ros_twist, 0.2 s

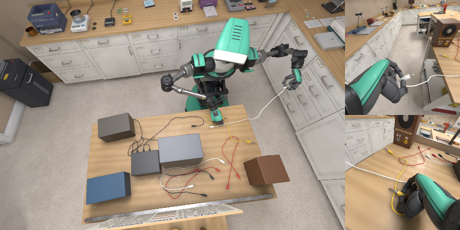R 533 -83 -2, -2 41 -91, 100 5 0, 1, tips 18 35 106, 18 56 108, 7 45 62, -10 44 56, -22 42 50. L 425 350 178, 22 -46 -86, -90 -43 0, 0, tips 19 -36 106, 19 -58 108, 6 -45 62, -10 -43 56, -22 -42 51. Base. Camera 969 -450 1110, -43 0 -90, 11 99 -5

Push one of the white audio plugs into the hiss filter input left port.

right_twist: {linear: {x: 0.000, y: 0.000, z: 0.000}, angular: {x: 0.00, y: 0.00, z: 0.00}}
right_gripper: {position: 0.000}
right_thumb: {thumb_x: -0.006, thumb_y: -0.040, thumb_z: 0.025}
right_index: {index_x: -0.009, index_y: 0.045, index_z: 0.029}
right_middle: {middle_x: 0.000, middle_y: 0.000, middle_z: 0.000}
right_ring: {ring_x: 0.000, ring_y: -0.001, ring_z: -0.006}
right_little: {little_x: 0.000, little_y: 0.000, little_z: 0.000}
left_twist: {linear: {x: 0.005, y: -0.012, z: 0.003}, angular: {x: 0.00, y: 0.00, z: 0.13}}
left_gripper: {position: 0.000}
left_thumb: {thumb_x: 0.000, thumb_y: 0.000, thumb_z: 0.000}
left_index: {index_x: 0.000, index_y: 0.000, index_z: 0.000}
left_middle: {middle_x: 0.000, middle_y: 0.000, middle_z: 0.000}
left_ring: {ring_x: 0.000, ring_y: 0.000, ring_z: 0.000}
left_little: {little_x: 0.000, little_y: 0.000, little_z: 0.000}
cmd_vel: {linear: {x: 0.000, y: 0.000}, angular: {z: 0.00}}
